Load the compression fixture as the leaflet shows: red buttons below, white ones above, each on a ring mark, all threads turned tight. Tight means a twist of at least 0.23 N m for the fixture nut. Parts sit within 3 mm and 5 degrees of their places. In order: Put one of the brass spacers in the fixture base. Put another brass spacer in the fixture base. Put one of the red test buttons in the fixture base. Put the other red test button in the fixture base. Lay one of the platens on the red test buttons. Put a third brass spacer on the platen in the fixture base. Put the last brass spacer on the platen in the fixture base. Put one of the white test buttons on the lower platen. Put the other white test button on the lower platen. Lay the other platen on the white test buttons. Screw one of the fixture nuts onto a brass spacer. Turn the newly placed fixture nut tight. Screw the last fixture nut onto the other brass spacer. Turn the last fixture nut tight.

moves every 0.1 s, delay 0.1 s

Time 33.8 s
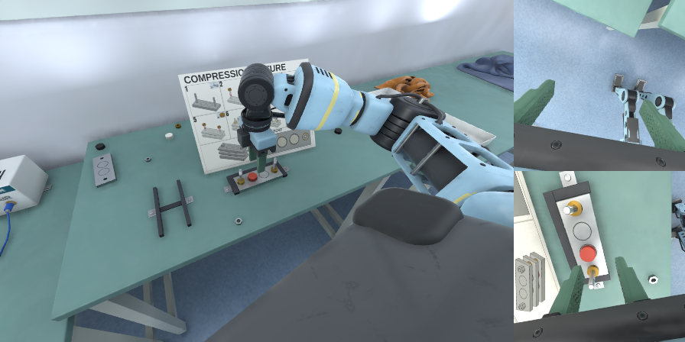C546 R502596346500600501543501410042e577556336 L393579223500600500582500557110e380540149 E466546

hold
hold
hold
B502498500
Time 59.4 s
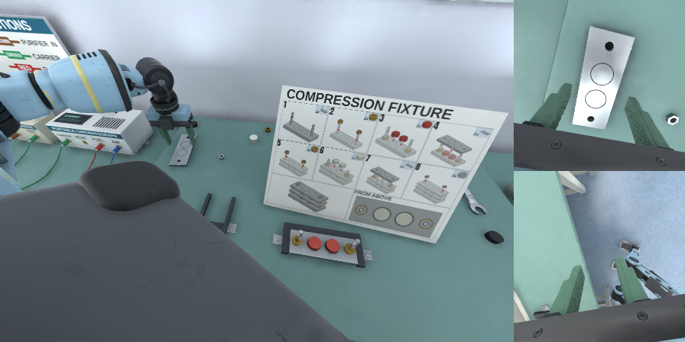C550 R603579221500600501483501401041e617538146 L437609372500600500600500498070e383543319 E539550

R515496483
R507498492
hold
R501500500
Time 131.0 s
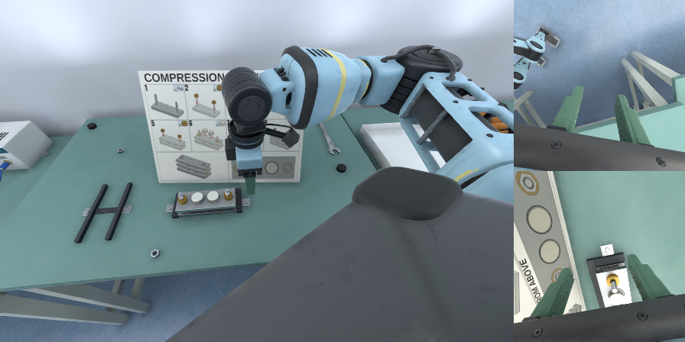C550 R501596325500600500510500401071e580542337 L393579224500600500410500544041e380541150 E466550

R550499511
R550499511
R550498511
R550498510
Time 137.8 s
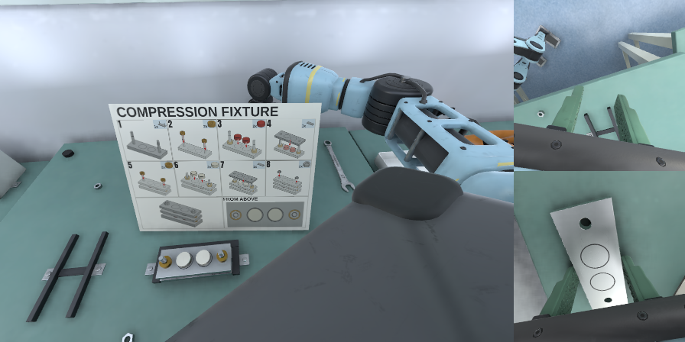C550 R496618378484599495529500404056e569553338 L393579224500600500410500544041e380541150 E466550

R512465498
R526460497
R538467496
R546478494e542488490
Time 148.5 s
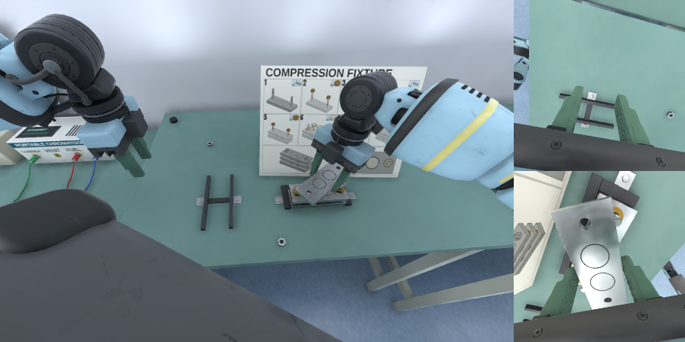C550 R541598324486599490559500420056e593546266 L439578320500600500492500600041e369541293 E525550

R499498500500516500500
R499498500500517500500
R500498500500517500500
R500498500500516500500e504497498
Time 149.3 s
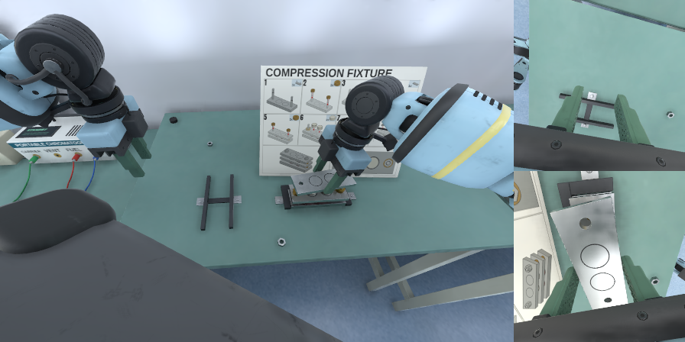C550 R541598324483599497513500401056e596546264 L439578320500600500492500600041e369541293 E525550

R500501500
R500502500
R500503500
R500503500501500500500
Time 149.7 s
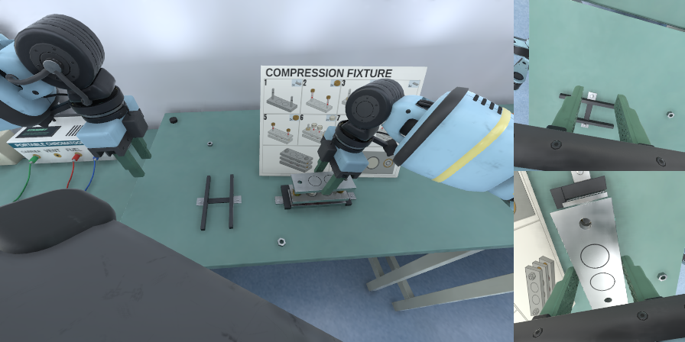C550 R541600324483599498508499400056e596547264 L439578320500600500492500600041e369541293 E525550

R500503499
R500502499
R500503500
R500503500
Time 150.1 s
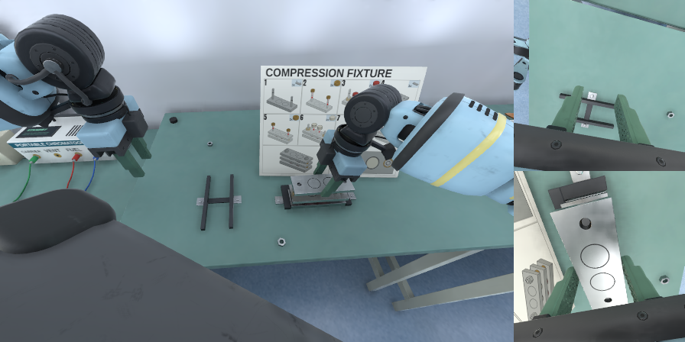C550 R541602324483599499508500400056e597548264 L439578320500600500492500600041e369541293 E525550

R500503500
R500502500
R500502500e500498500
R500502500e500498500
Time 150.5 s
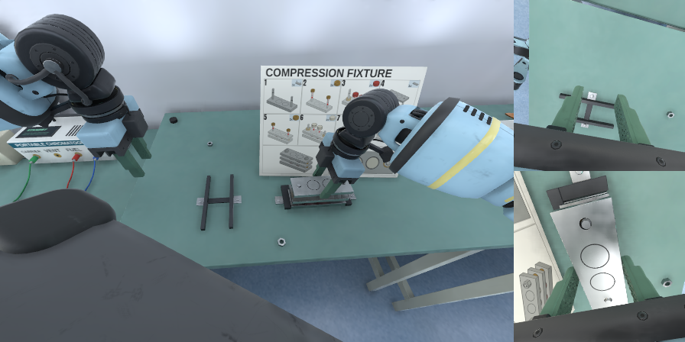C550 R541604324483599499508500400056e596549264 L439578320500600500492500600041e369541293 E525550

R500500500e500499500
R500500500
R500500500
hold
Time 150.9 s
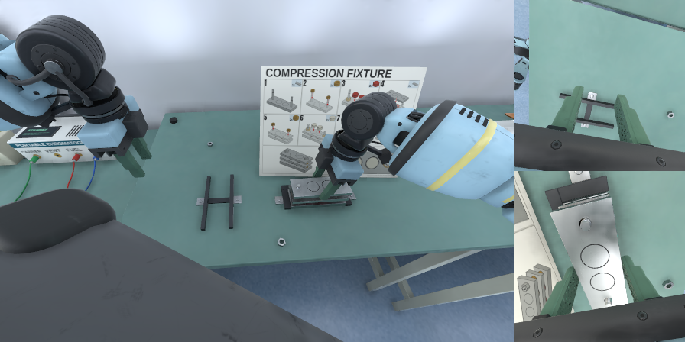C550 R541605324484599499508500400056e596550264 L439579320500600500492500600041e369541293 E525550

R500500500
hold
hold
R500498500
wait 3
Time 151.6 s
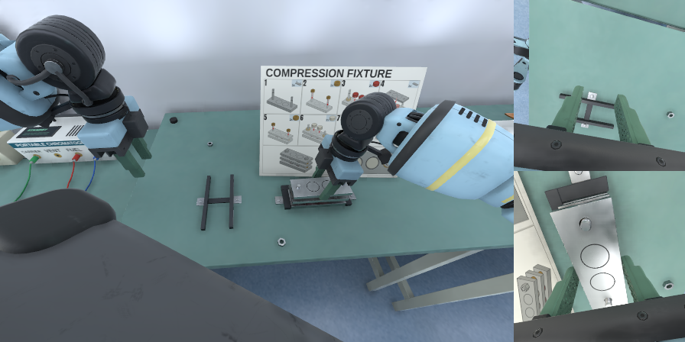C550 R541605324484599499508500400056e596550264 L439579320500600500492500600041e369541293 E525550

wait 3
R500497499
hold
R500498500
R500499500
R499500500
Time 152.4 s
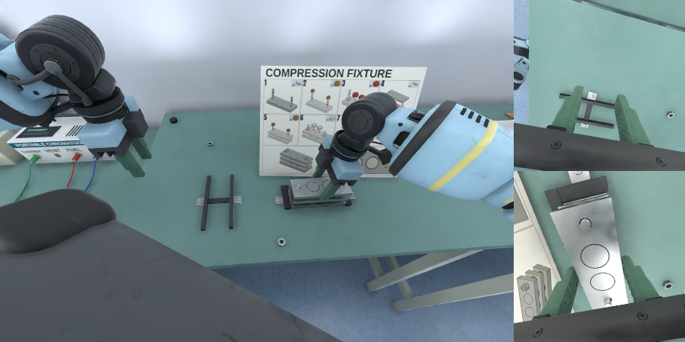C550 R541605324483599499508500400056e597550263 L439579320500600500492500600041e369541293 E525550

hold
R500500499
hold
hold
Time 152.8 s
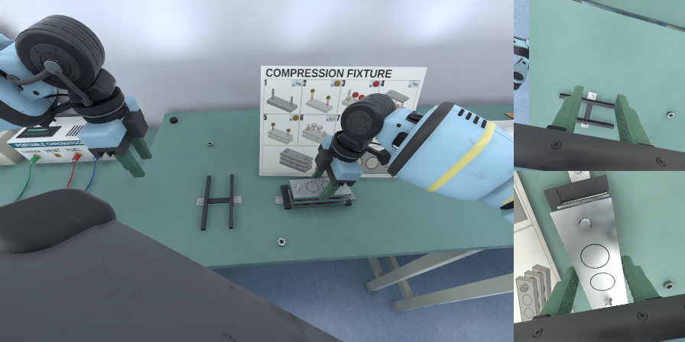C550 R541606324483599499508500400056e597550263 L439579320500600500492500600041e369541293 E525550

R500501500499500500512 L500500500500500500490
hold
hold
hold
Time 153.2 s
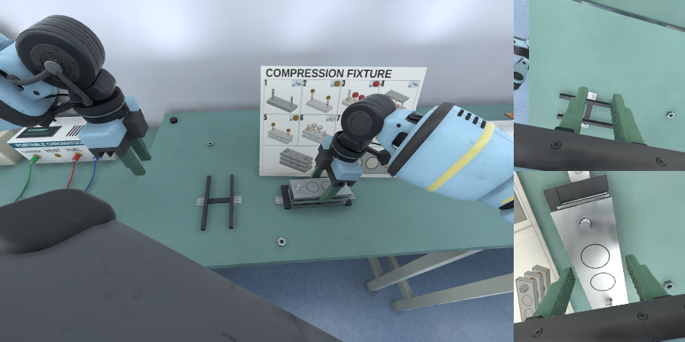C550 R541606324483599498508500400068e596550264 L439579320500600500492500600031e369541293 E525550

R500498499 L502501499
R500488499 L511504496500496500500
R503478497 L523508492500492500500
R513476485500500499500 L537513487500486500500
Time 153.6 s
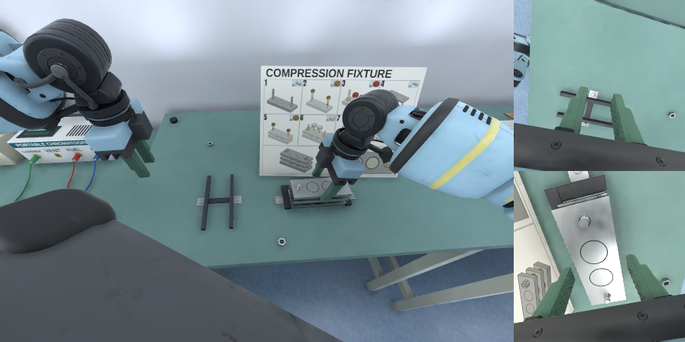C550 R541601324483599498508500400068e597548263 L444581318500600500486500599031e372542297 E525550

R525478472500500498500 L548517482500481500500
R532484463501500498500e537489471 L554519480500479500500
R534489460500500498500 L556519479500478500500
R534491459500500497500 L555519480500478499500e557514535
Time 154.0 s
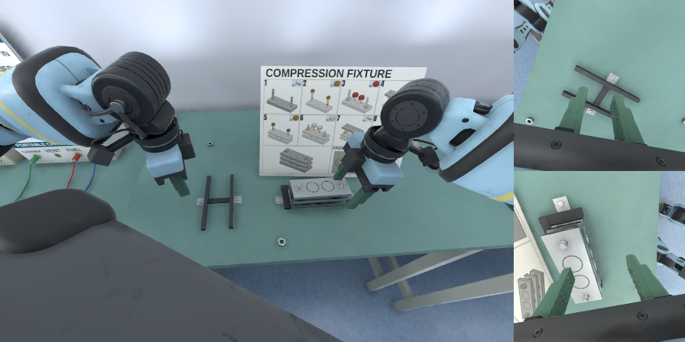C550 R553594309486599499508500400068e612544252 L467589310500600500457500590031e392549315 E525550

R534491459500500497500 L554519480500478499500e558513530
R534491459499500498500 L554519480500478500500
R534492459499500498500 L555519480499478500500
R535491459500500497500e524492456 L555518481500478499500
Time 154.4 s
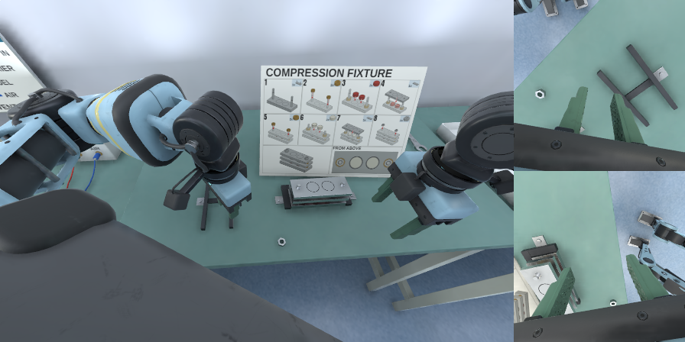C550 R568589291490599500508501400068e625542234 L491597302499600500430500572031e419556326 E525550

R534491459499500497500 L553519480500479499500
R534491459499500498500 L547521482500480500500
R534491459500500498500 L539523486500483500500
R534491459500500497500 L525522491500488499500
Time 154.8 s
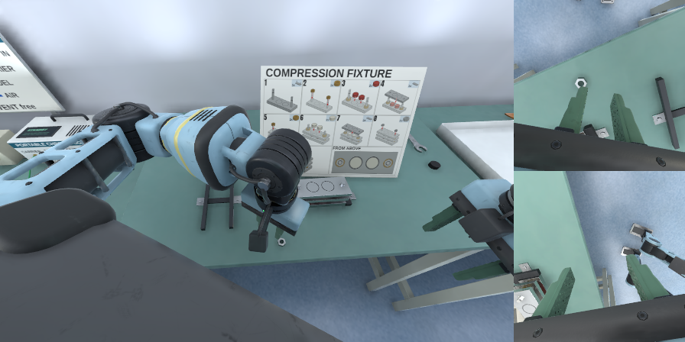C550 R581586275493600500507500400068e632540219 L510605295499600500414499551031e439561327 E525550

R534491459499500497500 L511518496500494499500
R533491459499500498500 L503510499500498499500
R533491459499500498500
R532491461500500497500
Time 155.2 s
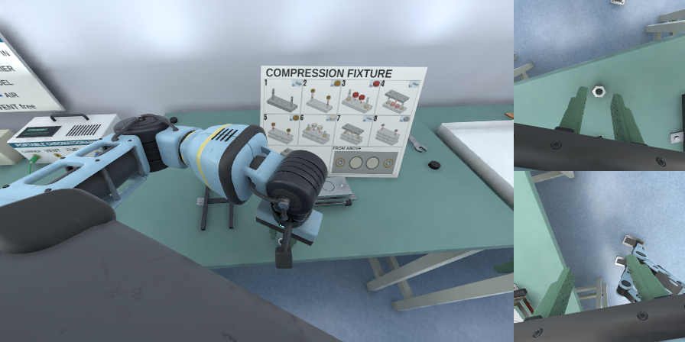C550 R598581255497600500508500400068e636540189 L515611293500600500410500543031e445566325 E525550

R530492465500500497500
R522494474
R514496483
R507498492
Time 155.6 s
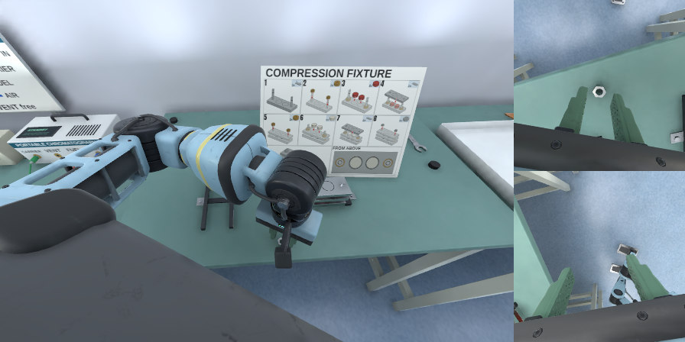C550 R608579244499600501508501400068e633540173 L515611293500600500410500543031e445566325 E525550

hold
R500500500
hold
L500501500500499500500
L500502501500493500500
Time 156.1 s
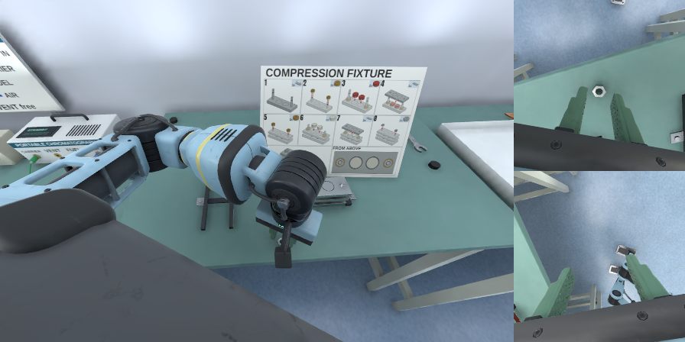C550 R608578243500600500508500400068e633540172 L515611293500600500410500543031e445566325 E525550

L500504501500487500500
L500505501500485500500
L500505501500484500500
L500505501500484500500
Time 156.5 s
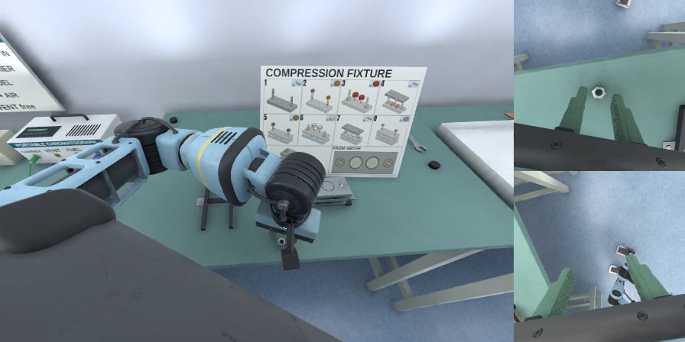C550 R608578243500600500508500400068e633540172 L515613293500600500404500529031e445568324 E525550

L500505500500484500500e500502499
L500505500500484500500
L501505501500484500500
L500505501500485500500
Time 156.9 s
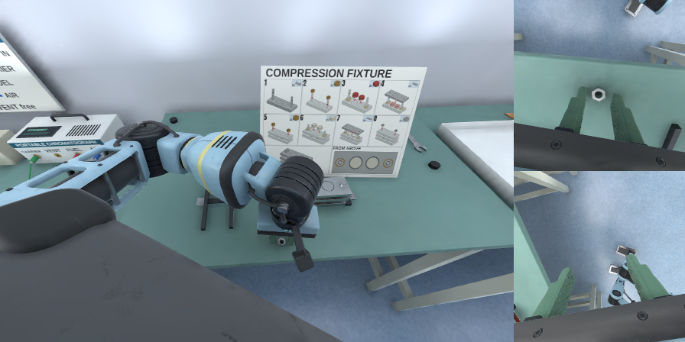C550 R608578243500600500508500400068e633540172 L515615294500600500400500501031e445570324 E525550

L500505500500485500500
L500506500500488500500
L500506500500492500500
hold
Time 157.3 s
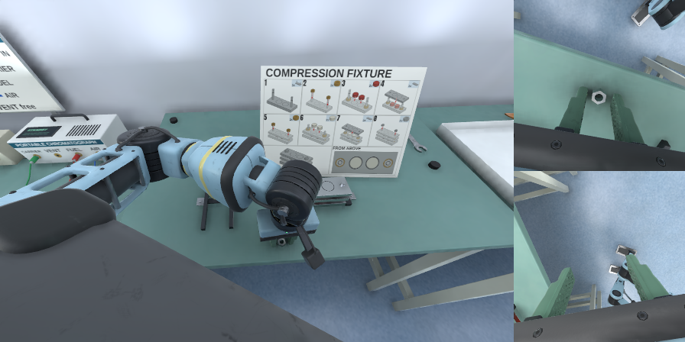C550 R608578243500600500508500400068e633540172 L515618294500600500402500481031e444573323 E525550

L500501500500499500500
hold
hold
L500500499500500500469
hold
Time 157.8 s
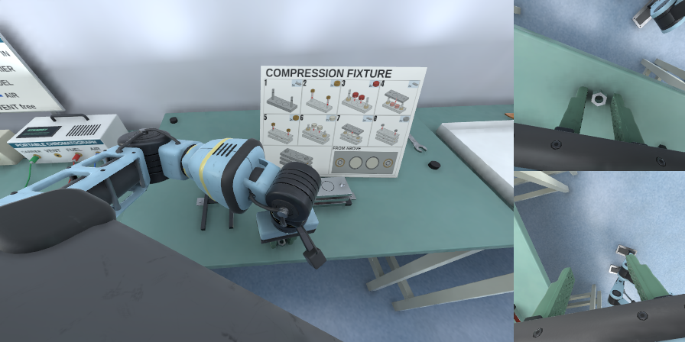C550 R608578243500600500508500400068e633540172 L515618294500600500402500479031e444573323 E525550

L500500500
hold
hold
hold
L500494500
